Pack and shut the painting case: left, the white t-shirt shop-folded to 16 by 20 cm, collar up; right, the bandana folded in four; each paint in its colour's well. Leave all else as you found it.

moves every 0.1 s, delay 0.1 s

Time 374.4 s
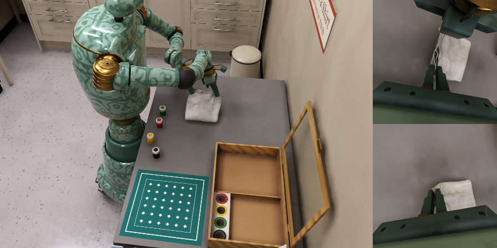C547 R540803585536591479484484403007e497732530 L507803588543588481492483402008e484767670

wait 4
R499496499 L499496499
R499492496 L499492496
R499486493 L499487493
R499483491 L498483491
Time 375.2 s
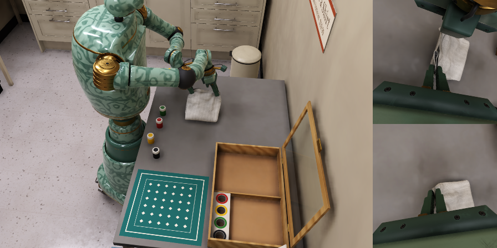C547 R540802584537591479484484403007e498731529 L507802587543588481492483402008e484767669

R499479489 L498479489
R498478488 L498477488
R498478487 L498477487
R498478487 L498478487
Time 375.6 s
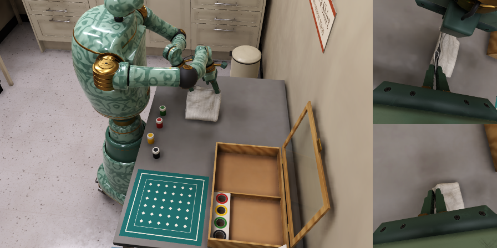C547 R539793580537591480484484402007e500725523 L506793583543588481492483402008e489767662

R499478486501502500500 L499479487501501500500
R499479484502504499500 L500479488502503499500
R501479481502506498500 L502479489503507497500
R502480480503508497500 L504480490503509496500
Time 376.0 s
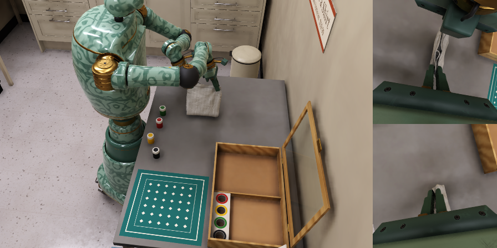C547 R539784574537591480482486403007e501719515 L506784578544588481490484402008e497762654

R502480479504510496500 L505480491504511496500e517478491
R502480478505512496500 L506480491505512496500e519473493
R502482477505513495500 L507481491505512495500e514478492
R501483477505513495500 L508483491506513494500
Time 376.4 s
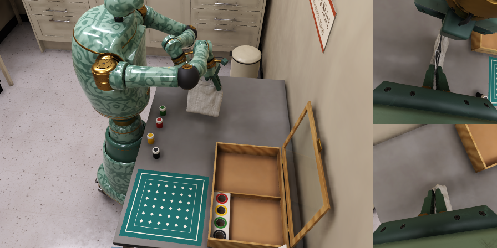C547 R540775564539590480467494406007e500712505 L508775573546586480473491404008e504753649

R501484477506513495500 L509484491506514494500
R501485476506513495500 L509485491506514494500
R501486476506514494500 L510486491506515494500
R501488477506515494500 L511487492506515494500
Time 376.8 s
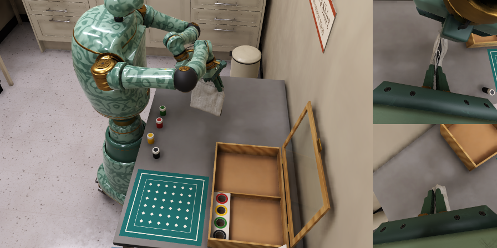C547 R541768554542588481449506414006e498706495 L512768569549584478454503411007e507748646

R501490482506515494500 L512490497506515493500e497506499
R501492487506515494500 L514492501507516493500e495510504
R501493490506515494500 L515493503507516493500
R501495490506515494500 L515494503507516493500
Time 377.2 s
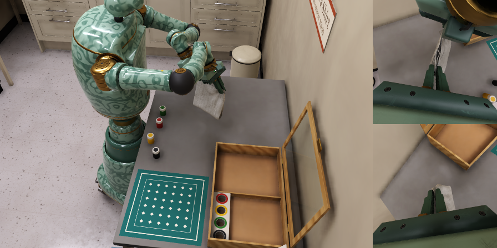C547 R541763546546586480433519429006e495703488 L518764567551582474435517426007e507750645

R500496490507516494500 L516495502507516493500
R500495491507516494500 L516496501507516493500
R499495491506515494500 L516496500506516493500
R499495492506515494500 L516496500506516493500
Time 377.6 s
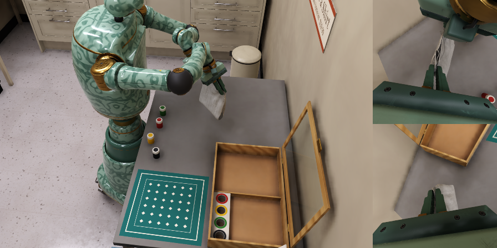C547 R542761542549584478420533449006e493700485 L525762568553580470422531446007e505752648

R499495493506515494500 L515495500507516493500
R499496493506514494500 L515495500507516493500
R499496494506513494500 L515495499506515493500e498502502
R499496495506513494500 L515496498506514494500
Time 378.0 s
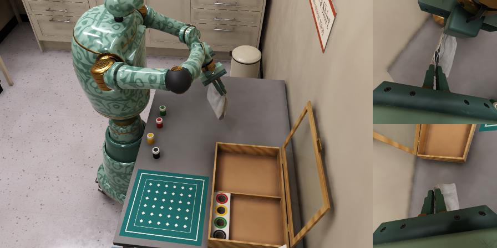C547 R541760538551582475415544471006e492698484 L532760568552578465415543469007e504753651

R498496495505513495500 L514496498506513494500
R498496496505513495500 L514496498505513494500
R498496497505512495500 L513496498505513495500
R499497497505511496500 L512496498505512495500
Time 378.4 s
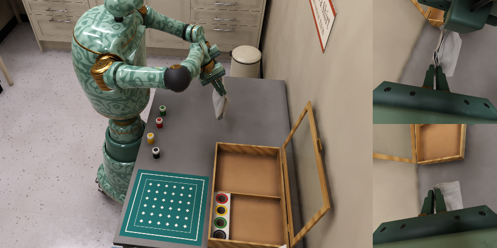C547 R541758536553580472416553492006e492695484 L539758567552576461415552491007e504753651

R499497497504509497500 L510497498504509495500
R499497498503507497500 L508498498503507496500
R499498499502505498500 L505498498502505498500
R499499500501503498500 L503498499501504499500
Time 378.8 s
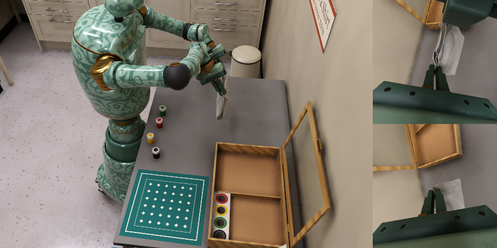C547 R541757535553579469419558507006e491694484 L543757566550576458419558507007e504752651

R499499500 L501499500501502499500
hold
hold
hold
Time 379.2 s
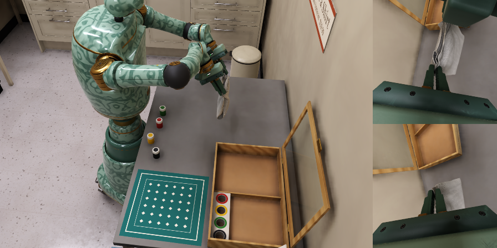C547 R541757535554578469420559510006e491693485 L544757566550576458420559510007e505751651

B500498500
B500492500
B500483500
B501474500
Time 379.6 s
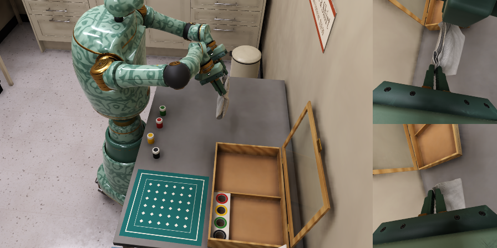C547 R541757534554578469420559510006e491693483 L544757565550575457420559510007e504751650

B501466500
B501459500
B500452500
B501447500
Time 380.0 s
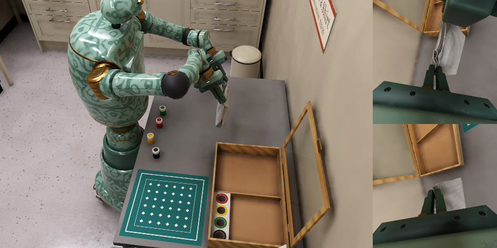C547 R539757520554578469420559510006e490693469 L543757551550575457420559510007e503751636

B501443500
B501442500
B501442500
B501443500
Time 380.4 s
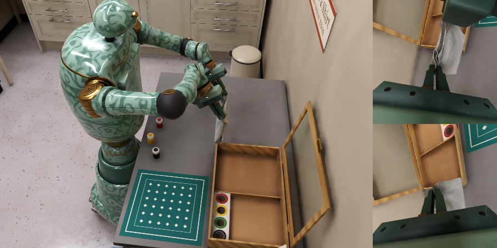C547 R537757495554578469420559510006e487693445 L540757526550576458420559510007e500751612

B501446500
B501450500
B500456500
B500463500
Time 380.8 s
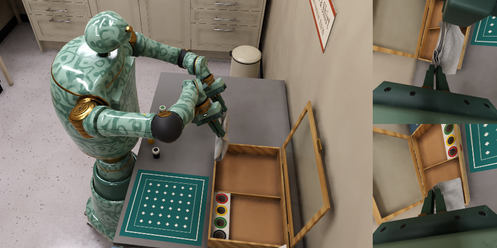C547 R534757471554578469420559510006e484693421 L538757502550576458420559510007e498751588

R499499501 B500471500
B501479500
B501488500
hold
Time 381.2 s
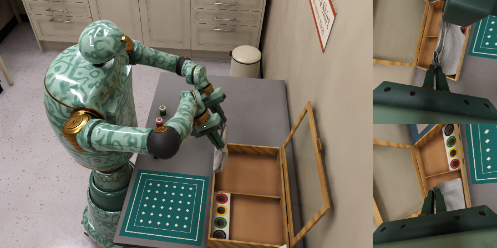C547 R532757458554578469420559510006e483693408 L536757489550576458420559510007e496751575

hold
hold
hold
hold
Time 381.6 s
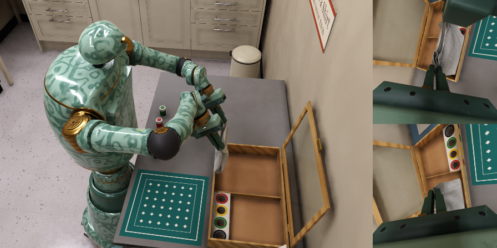C547 R532757458554578469420559510006e483693407 L536757488550575458420559510007e496751574

hold
hold
hold
hold
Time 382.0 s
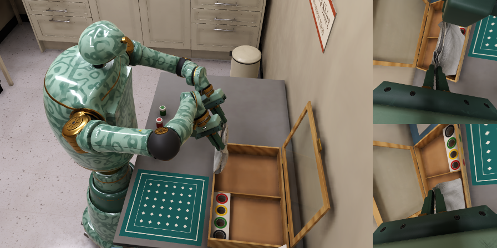C547 R532757457554578469420559510006e483693407 L536757488550575458420559510007e496751574

R502500500 L502499500
R505499500500500499500 L505499500500500499500
R509499499 L509500499
R511500498500500498500 L511500498500500498500
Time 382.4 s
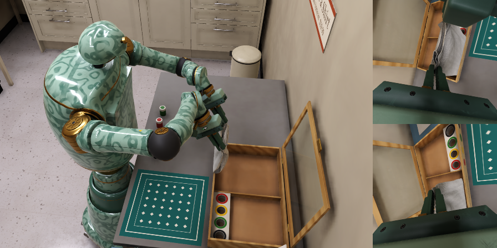C547 R534757457554578469420559510006e483693407 L537757488550575457420559510007e496751573

R514500498 L514499498
R516500498500500498500 L516500498500500498500
R519499498499500497500 L519500498500500497500
R521499497499500497500 L521500498500500497500
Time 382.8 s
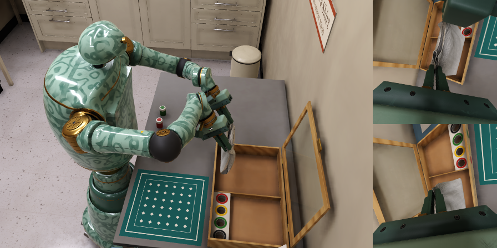C547 R540757456556577469421561510006e484696407 L543757487552574457421561510007e497751572

R524500497500501496500 L524499498499500496500
R527500496500501496500 L527499497499500496500
R529500496500500496500 L529500496500500496500
R530501496500500496500 L530500496499500496500
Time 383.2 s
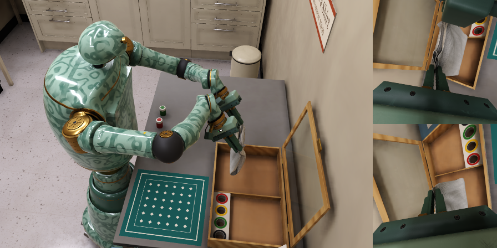C547 R550757455559574467424565510006e486699409 L554757486555571457424565510007e498751569

R530502496499500495500 L530502496499500496500
R531503497499499495500 L531504497499500495500
R531505497500499496500 L530505497500500495500
R531507496500500496500 L530507497500500496500
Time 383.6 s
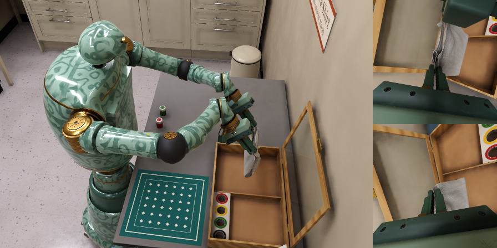C547 R564758453563570467428569509006e488705413 L568759484559568456428569510007e499749565

R529509496500500496500 L529509496499500496500
R529510496500500495500 L529510496499500496500
R528511496499499496500 L528511497500500496500
R527513497499499497500 L527512497500500497500
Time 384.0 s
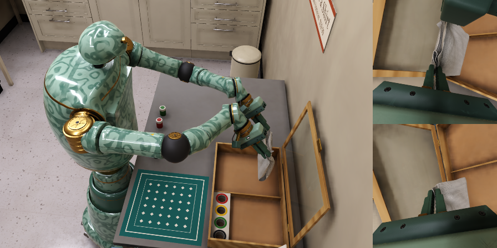C547 R577762451566567466432573510006e490711419 L581763482562564456432573509007e500747559

R528516497500500497500 L527516497499500498500
R527518497 L526519497499499498500
R518521498 L518522498500499499500
R506522500500499500500 L506523500
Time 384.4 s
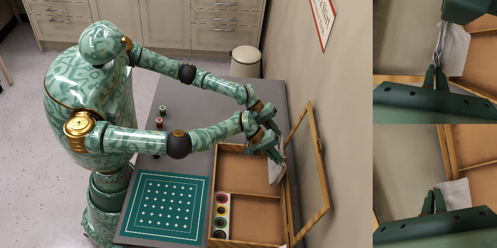C547 R589770450568565466434574509006e492719429 L593770481564562455434575509007e501744551

R492523502500499502500e499508501 L492524502500500503500
R481524503501500505500e499503492 L482524503501500506500
R475521503501500508500 L476521503501500508500
R473518503501500510500 L473518503501500509500
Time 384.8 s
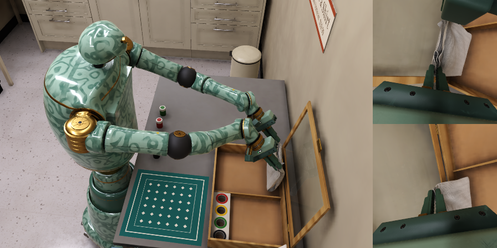C547 R587780450566567467431572509006e492724431 L591780481562565456431572509007e500747549

R473516503502500510500 L473516503502500510500
R473517504502501510500 L474517504502500511500
R474518504502501511500 L474519503501500511500
R475520503501500512500 L475519503501500511500
